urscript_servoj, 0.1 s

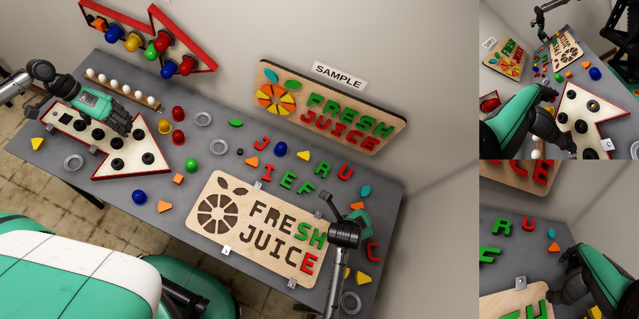R joints 11 41 -3 108 17 -81 53, 503 -392 57, 5 7 -100, 78 -63 0, 43, tips 15 7 124, 15 87 126, 6 43 74, -10 40 66, -21 40 59. L joints 45 81 -43 98 118 -74 -71, 423 346 147, 1 -1 -100, -17 99 -1, 96, tips 15 12 123, 21 -106 124, 4 -106 125, -13 -107 122, -28 -104 102. Torso joints 286. Base. Camera 158 -150 960, 39 12 -91, 43 -90 7
servoj([0.1948, 0.7121, -0.0477, 1.8817, 0.2997, -1.4173, 0.9178]) # right
rq_move(140) # right
set_thumb([0.015, 0.007, 0.124]) # right
set_index([0.015, 0.087, 0.126]) # right
set_middle([0.006, 0.043, 0.074]) # right
set_ring([-0.010, 0.040, 0.066]) # right
set_little([-0.021, 0.040, 0.059]) # right
servoj([0.7883, 1.4143, -0.7498, 1.7171, 2.0590, -1.2917, -1.2456]) # left
rq_move(0) # left
set_thumb([0.015, 0.012, 0.123]) # left
set_index([0.021, -0.106, 0.124]) # left
set_middle([0.004, -0.106, 0.125]) # left
set_ring([-0.013, -0.107, 0.122]) # left
set_little([-0.028, -0.104, 0.102]) # left
set_torso([0.286])
set_base([0.000, 0.000, 0.0000])

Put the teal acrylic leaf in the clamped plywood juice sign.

servoj([0.3968, 0.5903, -0.1028, 1.6532, 0.1449, -1.4212, 1.0927]) # right
rq_move(139) # right
set_little([-0.021, 0.039, 0.060]) # right
servoj([0.7880, 1.4142, -0.7498, 1.7162, 2.0601, -1.2919, -1.2465]) # left
set_base([0.000, 0.000, 0.0001])
